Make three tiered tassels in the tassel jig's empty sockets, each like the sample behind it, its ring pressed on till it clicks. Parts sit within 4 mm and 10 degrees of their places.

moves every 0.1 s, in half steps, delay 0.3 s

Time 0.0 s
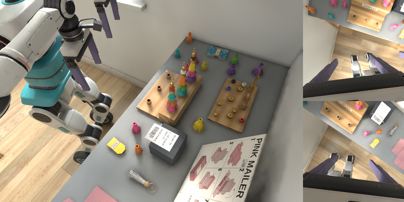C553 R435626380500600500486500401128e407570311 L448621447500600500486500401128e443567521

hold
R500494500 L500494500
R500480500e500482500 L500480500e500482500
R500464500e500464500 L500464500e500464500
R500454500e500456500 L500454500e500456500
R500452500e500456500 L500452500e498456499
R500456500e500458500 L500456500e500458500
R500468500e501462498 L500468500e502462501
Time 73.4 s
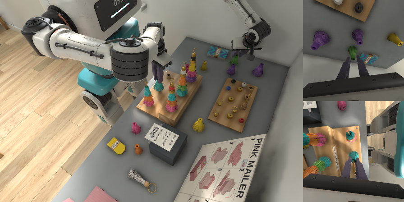C553 R496671408500600500433500574016e483575339 L600677452502587550400500504026e556588473

hold
R500500500500500500517 L500500500500500500497
hold
hold
hold
L500500500500500500497
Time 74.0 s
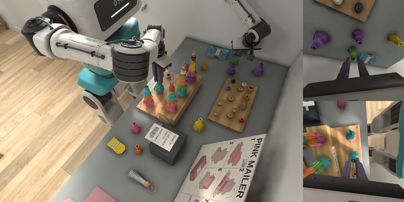C553 R496672408500600500433500574027e483576339 L599677452502587550400500504026e556588473

hold
L500500500500500500497
hold
L500500500500500500497
hold
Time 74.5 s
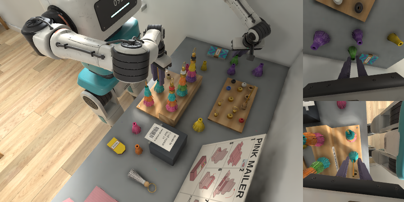C553 R496672408500600500433500574033e483576339 L599677452502587550400500504017e556588473

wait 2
R498472496 L488476495
R495442488 L474450491
R487422473 L452434485
R479414458 L433430482e503456527
R476416442 L423432479e500456521
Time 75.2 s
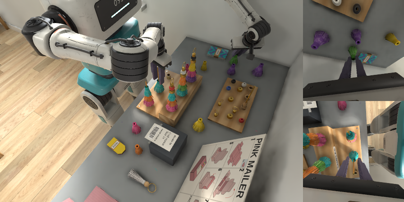C553 R495665407500600500433500574033e481572337 L597672451503587550400500505016e557584475

R474424430 L419436477
R477436419 L416438475
R485450410 L413440475e497462497
R499468404 L412444477e495448488
R511484401 L410448475e493444478
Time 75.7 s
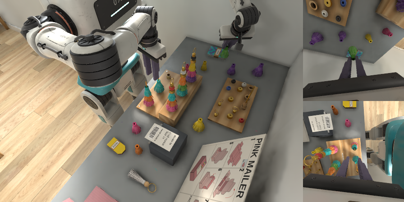C553 R489644390500600501433500574033e465559320 L576653445503587549400501505016e557574481

R533500404 L407452475e493452475
R549512410 L403458477e490452472
R565520419 L403464477e488452465
R573526425 L400472475e489464458
R579530433 L398480468e489478448
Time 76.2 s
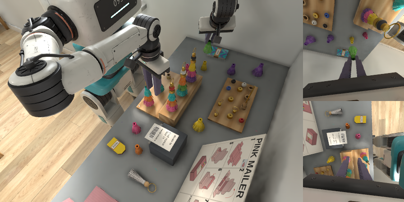C553 R495640364500600501433499574033e446561307 L551639438504587550400501505016e555560477

R584532440 L400486463e487486439
R587534443 L403486456e482488426
R587534446 L405486447e477490419
R587536451 L409486440e473494415
R583538456 L412488437e466496415
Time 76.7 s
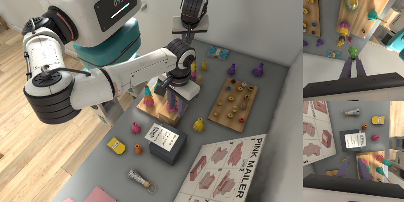C553 R516648345499600501433498574033e452567309 L524633429504586550400501505016e551553461

R566532467 L416492438e460498418
R544524480 L424500442e459502425
R522512493 L441512455
R508504499 L464526471
L483536486
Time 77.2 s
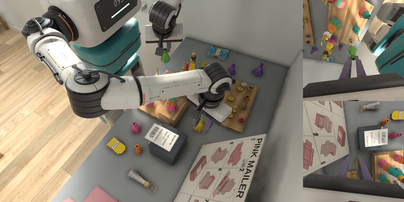C553 R535657334499600501433498574033e464575317 L501631413503586550400501505016e541552438

L495538496
L500530500
L500520500
hold
L500502500
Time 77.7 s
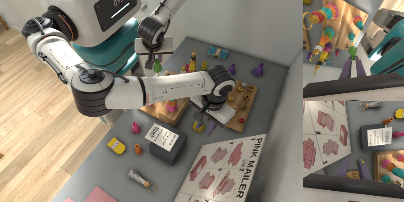C553 R536658334500600500433499574033e464575317 L496639409502586550400500504016e538557431

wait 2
L500506500
L500510500
L501514498
L501518498
L500524500
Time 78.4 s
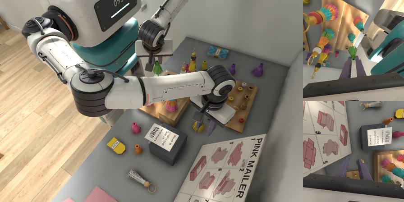C553 R536658334500600500433500574033e464575317 L496641409502587550400500504016e538558431

L500532500
L500546500e498520490
L500556500
L500560500
L500558500
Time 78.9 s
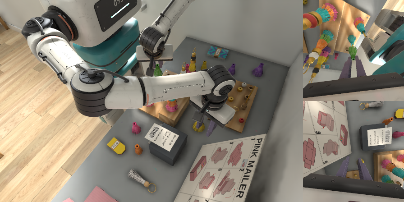C553 R536658334500600500433500574033e464575317 L496648409502586550400500504016e538563429

L500544500
L500530500
L500516500
hold
hold
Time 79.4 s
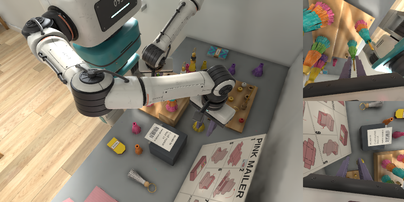C553 R536658334500600500433500574033e464575317 L496662409502586550400500504016e537571427

hold
L500498500500500500517
hold
L500500500
hold
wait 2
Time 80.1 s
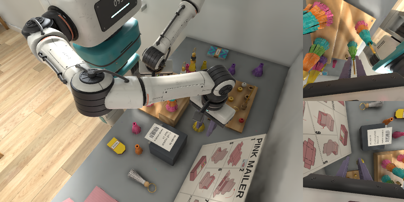C553 R536658334500600500433500574033e464575317 L496664409502586550400500504022e537571427

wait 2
R515494510501500498500 L500474500
R531486522503502497500 L501444498e502462510
R546480532508504491500 L508420499e507444522
R557478538512508484500 L517406499497500500500e511444530
R561476542514510481500 L531406498494500500500e516444543
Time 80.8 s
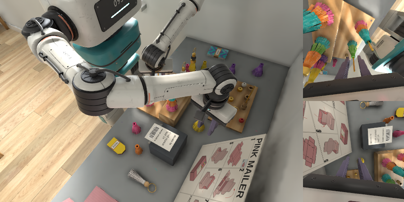C553 R539656336501600501433499574033e467575319 L496658409502587550400500504033e538567428

R563476544517508480500 L548412499494500500500e519448551
R564476542517508478500 L562420498492500501500e521456558
R565474541517510478500 L571428495489500501500e522464564
R564474539516510479500 L578436496489500501500e520472565
R562474541514510478500 L583444495489500501500e517478560
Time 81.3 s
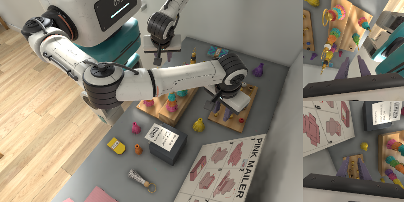C553 R556650348519597514439500579033e470576322 L507633408502590544400500504033e542552440

R562476541515510476500 L590452496487500499500
R563478544515508476500 L595462497487500499500
R562484548514508478500 L598480500487500499500
R560486550514510478500 L598498503487500499500
R557490550512510476500 L597516504489500498500e516518540
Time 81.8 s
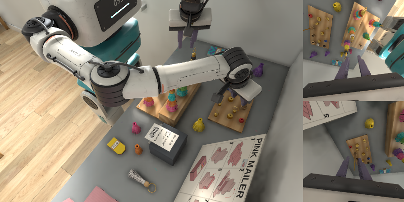C553 R573643359540588525447500585033e473579326 L530618407501595533400499504033e548548458

R553492549511508478500 L595532506489500498500e514522539
R544498544509506484500 L593544509487500499500e515528537
R536502531504504490500 L590552512487500499500
R521510521 L586556511486500498500
R508516509501500498500 L583558511486500498500
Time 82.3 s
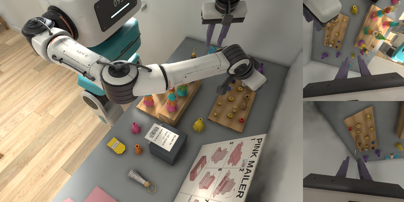C553 R588640372558576531454500589033e477583331 L557624409500598521400499504033e553554469

R503514500 L582558513487500499500
R501510498 L580560514487502499500
L580562514486502498500
L579562513486500498500e506534508
L576562513490500499500e503534500
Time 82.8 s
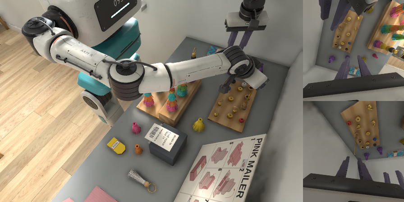C553 R592644375559574531454500589033e479586334 L580640412500600509400499505033e556565477

R500500500 L570558513493500499500e502534491
L555546510
L537530506
L517514502498500499500
hold
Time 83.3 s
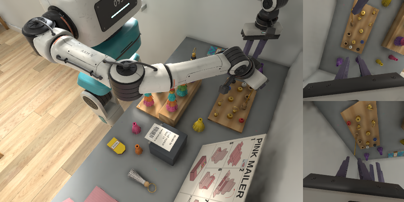C553 R592644375559574531454500589033e479586334 L600656416499600501400499505033e557575476

hold
hold
R499512502
R499526502
R499542502
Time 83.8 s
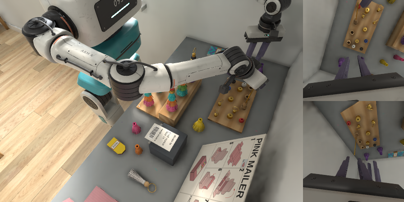C553 R592644375559574531454500589033e479586334 L602658417500600500400500505033e557576475

R500550500
R499550502
R500544500
R498532499
R500518500
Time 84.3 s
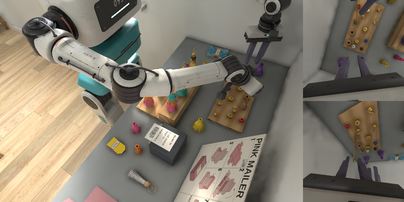C553 R591655376559574531454500589033e479592336 L602658416500600500400500505033e557576475

R501508498
hold
hold
R499500502
hold
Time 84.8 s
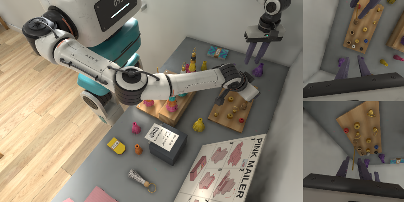C553 R591660375559574531454500589033e480595337 L602658416500600500400500505033e557576475

R500500500500500500467
hold
hold
R500500500
hold
hold
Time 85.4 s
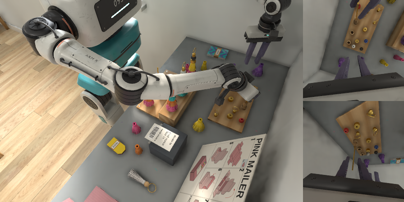C553 R591660375559574531454500589023e479595337 L602658416500600500400500505033e557576475

hold
hold
R500476500 L509506505501504498500
R497452503 L516510509503510500500
R490440515 L519512511503518500500
R479440530500498500500 L519510511506524500500
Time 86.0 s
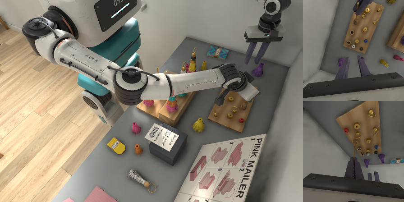C553 R591658376559574531454500589003e479594336 L603658417500600500400500506033e557576475

R463442552500494500500 L519510511507526498500
R448448569500488500500 L519508511507526498500
R441456581500484500500e492458485 L521506513505526497500
R439464585502482501500 L519506511505528497500
R437470585500482503500 L519506511507528495500
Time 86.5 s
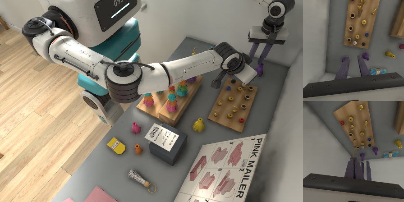C553 R583642386558574533450500587003e477582331 L608661420501600505404500527033e557579470

R437474585500482500500 L521506513507526495500
R435474584500482500500 L521504513505526497500
R432476584502482501500 L521504513505526497500
R429476582502482501500 L521502510507528495500
R426480579500480500500e503478508 L522502511507528495500
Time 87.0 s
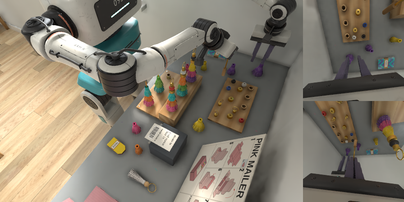C553 R566633410552574542437501577003e477574330 L614662424506599510414500551033e556580468

R420486568500482500500e500474506 L521502513505526494500
R413498554502482501500 L522502514505526494500
R406514535502482501500 L524500512504526495500
R403530517502482501500 L521500510504528495500e502490507
R402544503499484502500 L519502511505526494500
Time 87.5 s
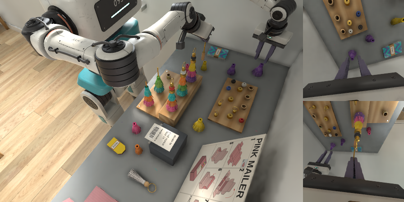C553 R544629430544574550424501566003e477569331 L619663427514598513430500572033e556581468

R405550494499486502500 L518506510502524494500
R411556489500490500500 L512514508501522496500
R423556489502494501500 L506518505503516497500
R443548490 L502520501503510497500
R465540491e488526490 L503520500
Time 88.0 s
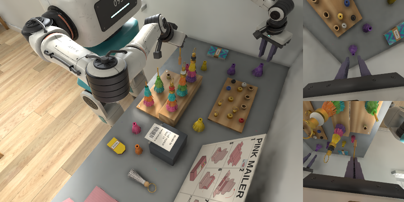C553 R518641430537574556416501555003e470576322 L624665430521597512450500586033e557580471

R485528495e495514496 L502516501
R496518499 L500510500
L500506500
R500502500
hold
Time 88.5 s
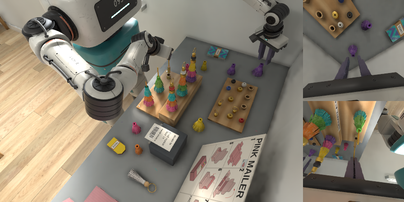C553 R509650429536574557416500554003e467584319 L625669430523597512453500589033e557582471

hold
R500506500 L500508500500502500497
R500512500 L500516500500502500496
R500516500 L501524498500500500500
R498516499 L501524498
R498518499 L500520500500500500497
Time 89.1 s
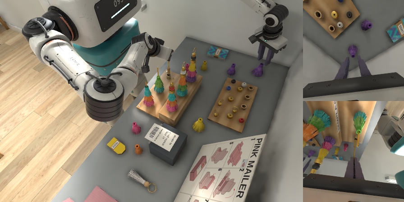C553 R509652429536574557416500554003e467585319 L625671430523597512454500589031e557584471

R500520500 L500514500
R502518501 L500508500
R502514501
R500508500
hold
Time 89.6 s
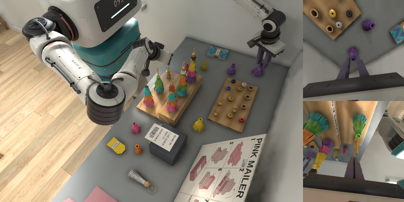C553 R509657428536574557416500554003e466589319 L625676430523597512454500589026e556587469

hold
R502500501500500500530 L500500500500500500497
L500500500500500500496
hold
hold
hold
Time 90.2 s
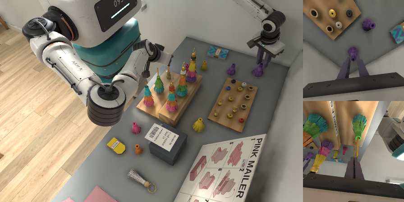C553 R509658428536574556416500554003e466590320 L625676430523597512454500589026e556587469

L500500500500500500497
hold
L500500500500500500497
hold
L500500500500500500497
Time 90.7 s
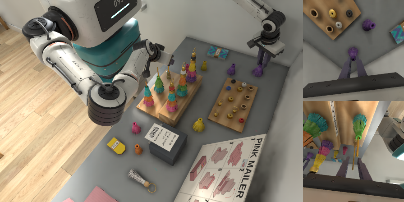C553 R509658429536574556416500554033e466590320 L625676430523597512454500589019e556587469

hold
hold
L500500500500500500496
L500500500500500500509
hold
hold
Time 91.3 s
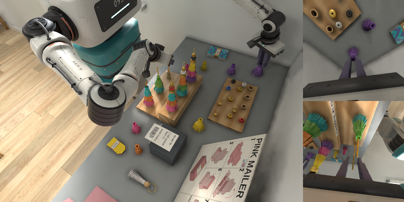C553 R509658429536574557416500554033e466590320 L625676430523597512454500589016e556587469

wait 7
R494484492 L483480496
R490468481e486466483 L464458490
R483458467e474452472 L445440484500498500500
R477454453e457442461 L433432482502496501500
R472452444499498502500 L428428482502492501500
R469456441496494502500 L425428483500486503500e496452523
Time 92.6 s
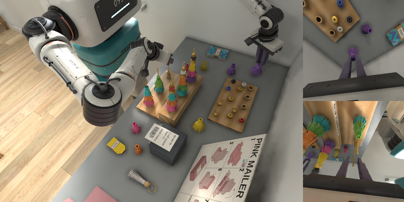C553 R507652424536574556416500554033e463584316 L618668427524596512454501589016e557580475

R467462440495492503500 L424430484500484503500e494452516
R466464439493492505500 L424430484500484503500e494456510
R464470435493492505500 L421432484502484501500e493460505
R464480432493490505500 L420434486502484501500
R461490432493490505500 L415436488500484503500
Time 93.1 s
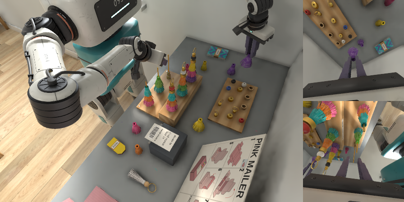C553 R498640408532577555413500550033e445566306 L597648423522596514444501583016e556567482

R460500431492490503500 L412440492500482503500
R461512429492490503500 L408450500502482501500
R461522432493490505500 L404462504502484501500e492470503
R461532435493490505500 L400476509500484503500e492474503
R464538435492490503500 L398486514500484503500e494484500
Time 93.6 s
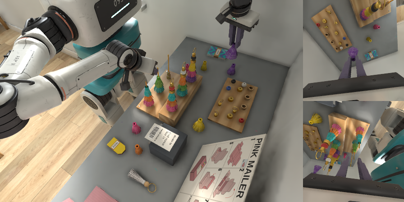C553 R488638389525581553409501542033e421566300 L574632421520596518432501573016e554558483

R467542437492490503500 L395494517500484503500e496486499
R466546441492490503500 L395500517500482503500e495484490
R468550443492492503500 L395500515500482503500
R469552444493494502500 L393500513500484503500
R472552444 L393502511500488503500
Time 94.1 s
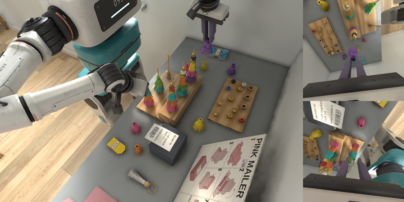C553 R478648372518585550406500533033e404572299 L546628425517596520421501562016e552552484

R474552451497498500500 L396504507500492503500e491478452
R479548460 L403508506
R485540468 L414514505
R490532481 L439526503
R497524492 L466536500
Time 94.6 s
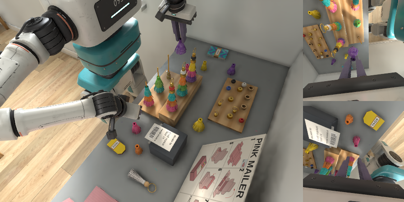C553 R470663358515586548405500530033e394578301 L518629428515597521416502554016e550547473

R500514497 L487542499
R500508500 L497540500
R500504500 L498530499
L498518499
L500508500500500500500
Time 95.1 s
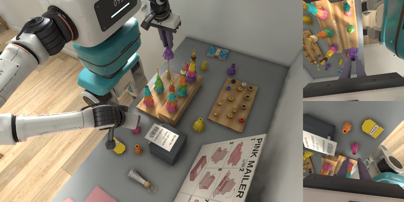C553 R469668355515587548405500530033e393579301 L509638429514597522416500554016e551550464

hold
R502500501
hold
R500502500500500500497
R498510499500500500496 L501504498
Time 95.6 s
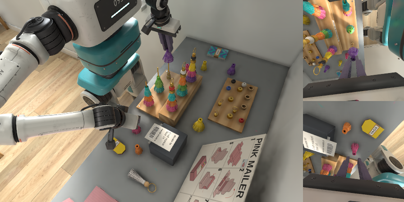C553 R469669355515587548405500530033e393579301 L509641429514597522416500554016e551552463

R498522499 L500510497
R500530500500500500497 L498516499
R500532500 L500520500e499504492
R500524500 L500528500
R498516499 L500540500
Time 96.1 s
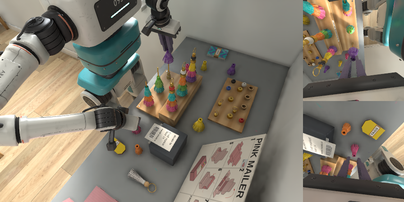C553 R469673355515587548405500530026e395580301 L509643428514597522416500554016e551553462

R500508500 L500560500
L500574500
R500500500 L500578500
L500574500
L500558500
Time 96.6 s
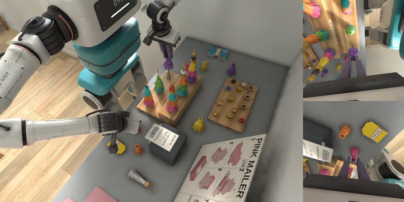C553 R469677355515587548405500530026e397581300 L509657428514597522416500554016e552561457

L500540500e499522489
L498520499
hold
L500500500
hold
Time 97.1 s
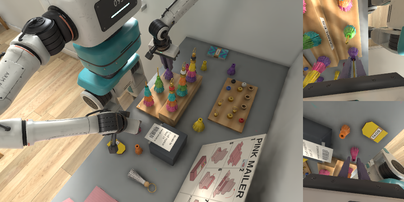C553 R469677355515587548405500530026e397582301 L509671428514597522416500554016e553570453

R500500500500500500497 L500500500500500500517
R500500500500500500496
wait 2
R500500500500500500497
hold
R500500500500500500497
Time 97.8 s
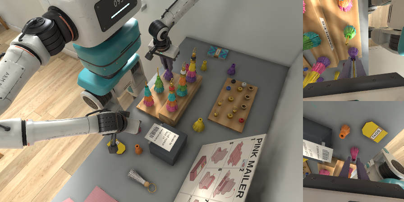C553 R469677355515587548405500530022e397582301 L509671428514597521416500554027e553570453

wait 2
R500500500500500500497
hold
R500500500500500500496
R500500500500500500509
R502496501500500500509 L500496500
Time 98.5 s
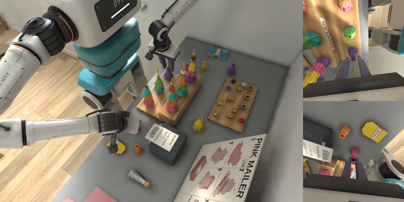C553 R469677355515587548405500530015e397582301 L509671428514597521416500554033e553570453

R512476510 L500482500
R523450520 L502462501
R533428529 L503442505501498498500
R541414538 L508428509504494498500
R544410544502504501500 L518426519505488497500
R546412545502506501500 L527432526508482497500
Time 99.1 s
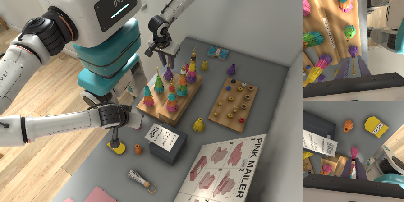C553 R473667359516587547405501530015e399579300 L509663429514597522415500553033e553565456

R549414548500508500500e555460497 L539444534511480496500e500460552
R550416552501510498500e560454501 L552454537511478496500
R554422557501510498500e567452505 L563464534510478495500
R554432563503510500500e579456513 L570474529511478496500
R556444573503510500500e588452521 L578488520512478495500
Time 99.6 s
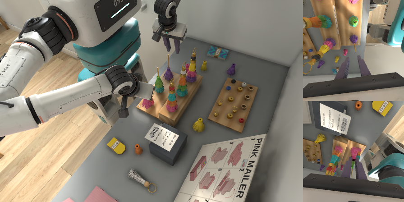C553 R486642372518587546407500536015e413569299 L518645436513594531408500539033e552553470

R556458583501512498500e596452530 L580502514512478495500
R551474591501512498500e601456540 L579516510511478496500
R545486597501510498500 L574528509511478496500
R537492601501510498500 L570540511511480496500
R530496603501512498500 L565548511510482498500
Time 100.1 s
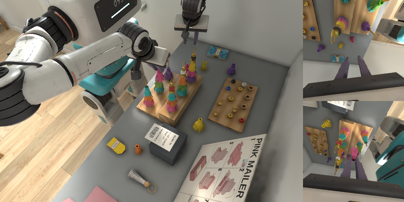C553 R501629393522587544411500546015e439556306 L539643441507590543402499518033e553555480

R522502603501510498500e584460580 L553556509505488497500
R517508599501508498500e574466585 L543564508
R511524579 L527564505
R507536553 L516556500
R503544527 L507540498
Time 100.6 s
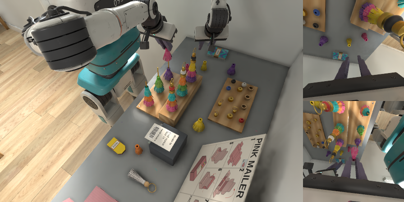C553 R509629421526587542415500553015e464545327 L555658444502586550400500504033e556564477

R502544510 L501528498500500500500
R500532503 L498518499e503524503
R500520500 L498512499e502520510
R500510500 Le500508506
hold
